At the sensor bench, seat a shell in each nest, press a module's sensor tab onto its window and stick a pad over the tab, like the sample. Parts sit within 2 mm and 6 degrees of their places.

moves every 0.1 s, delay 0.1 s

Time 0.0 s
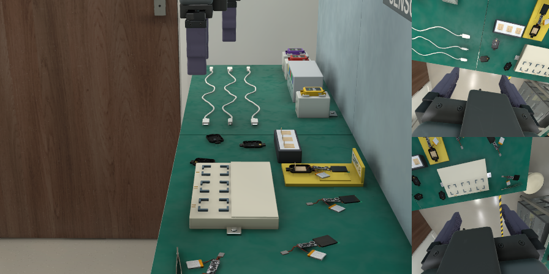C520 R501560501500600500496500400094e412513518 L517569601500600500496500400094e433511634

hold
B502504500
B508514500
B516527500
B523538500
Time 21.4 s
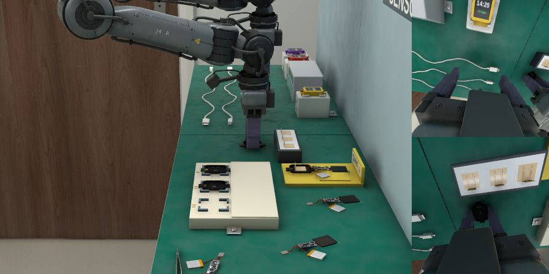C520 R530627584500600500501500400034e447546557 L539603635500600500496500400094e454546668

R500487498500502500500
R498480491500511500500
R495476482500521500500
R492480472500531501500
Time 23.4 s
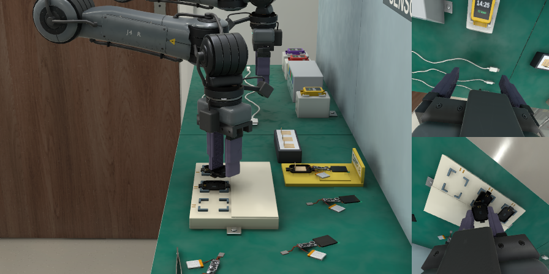C520 R511615515500600501447500585034e440547556 L539603635500600500496500400094e454546668

R491504464499539501500
R493507471500532501500
R495509479500522500500
R497508490499512500500
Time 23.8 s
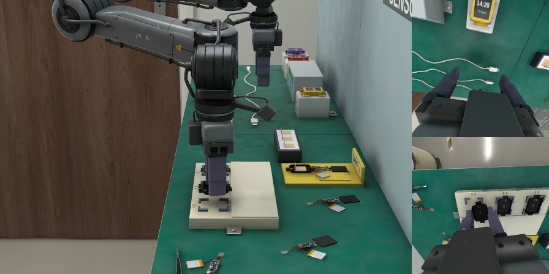C520 R507617501500600501497499600034e450546556 L539603635500600500496500400094e454546668

R499505497
hold
hold
hold
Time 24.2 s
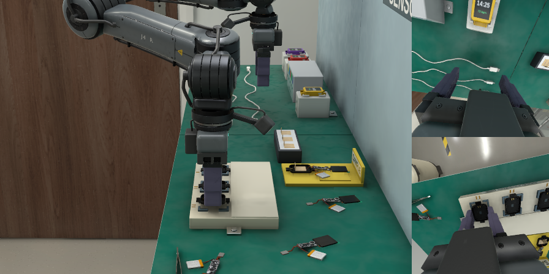C520 R506619499500600500504500600034e451546557 L539603635500600500496500400094e454546668

R501502501
R501504501
R501504500
R501503500500499500510
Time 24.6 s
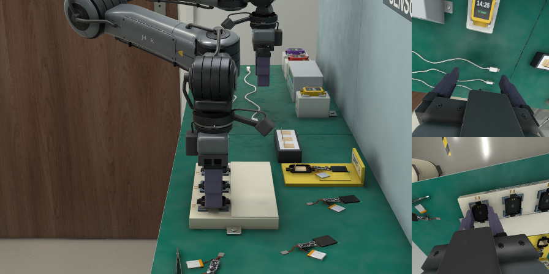C520 R507621500500600500504500600034e452545558 L539603635500600500496500400094e454546668

R500502500500499500509
hold
hold
hold
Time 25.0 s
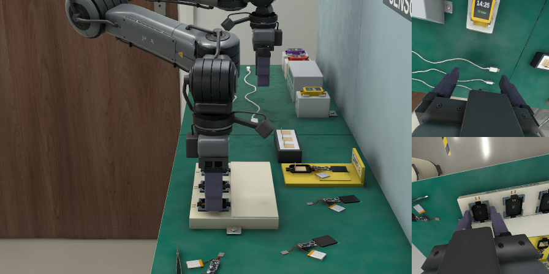C520 R507621500500600500503500600043e452545558 L539603635500600500496500400094e454546668

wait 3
R500496500
R500492497500498500478
R500492485500488500500
R500494471500476500500
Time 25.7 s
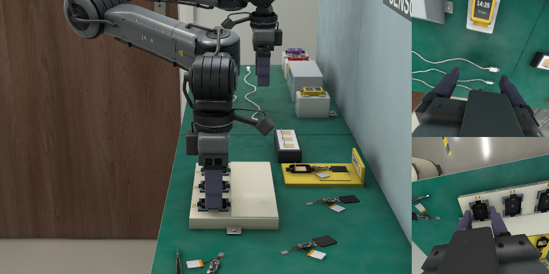C520 R507618497500600499495500600043e451546555 L539603635500600500496500400094e454546668

R499497460501467500500
R499499455501462500500
R499500454500460500500
R499500453500460499500
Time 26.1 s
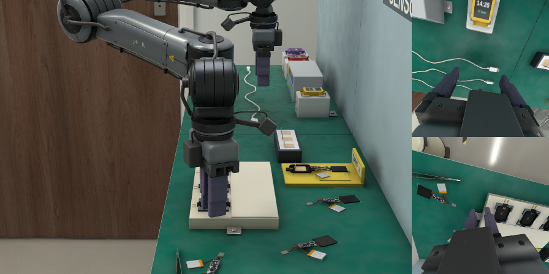C520 R506618478499600500443499582021e452545543 L539603635500600500496500400094e454546668

R499502453500460499500
R499505456500462499500
R500509466500470500500
R500513477500479500500
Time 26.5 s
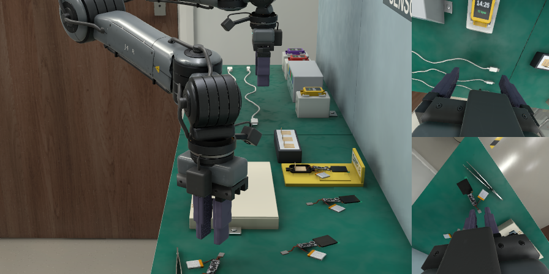C520 R505620461499600500410499544021e456542530 L539603635500600500496500400094e454546668

R500511489500489499500
R500505497
R500502500
hold
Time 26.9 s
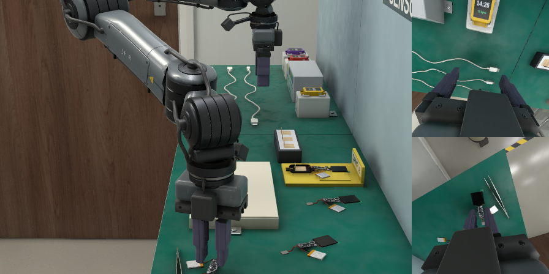C520 R505623457500600500405500531021e457541527 L539603635500600500496500400094e454546668

hold
hold
R500504501
R500508501
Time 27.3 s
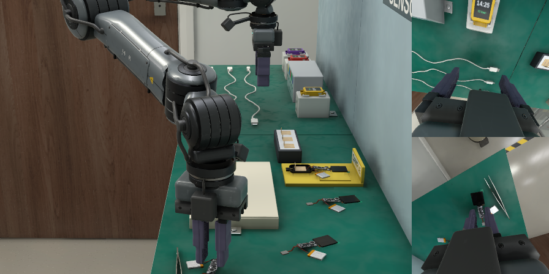C520 R505624457500600500405500531021e457541527 L539603635500600500496500400094e454546668

R500508501
R500505500
hold
hold
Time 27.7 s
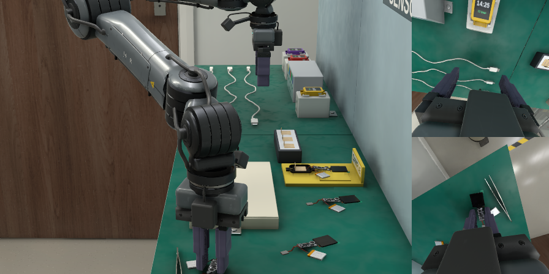C520 R505626457500600500405500531021e458540527 L539603635500600500496500400094e454546668

hold
R500501500
R500501500500500500486
hold
hold
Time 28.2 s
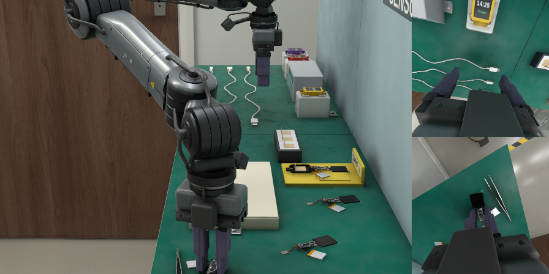C520 R505627457500600500405500531021e458540526 L539603635500600500496500400094e454546668

hold
hold
hold
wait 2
R500495500
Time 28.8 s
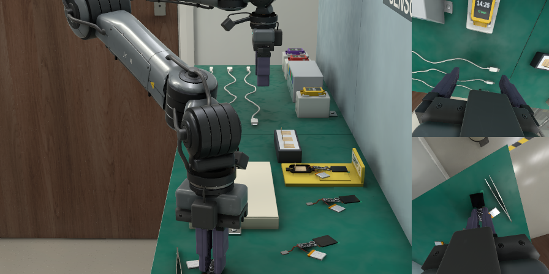C520 R505627457500600500405500531012e458540526 L539603635500600500496500400094e454546668

R500489500
R500484500
R500479500
R501470501500497500500
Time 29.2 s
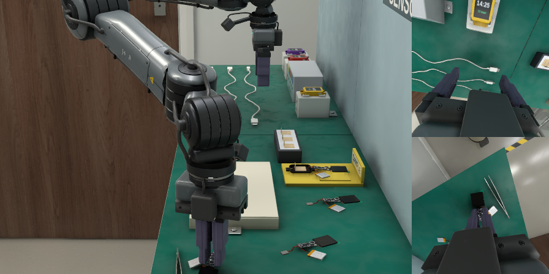C520 R505621457500600500405500531012e456541528 L539603635500600500496500400094e454546668

R502465506500492501500
R505467522500481501500
R510473539500471500500
R513485550501465500500
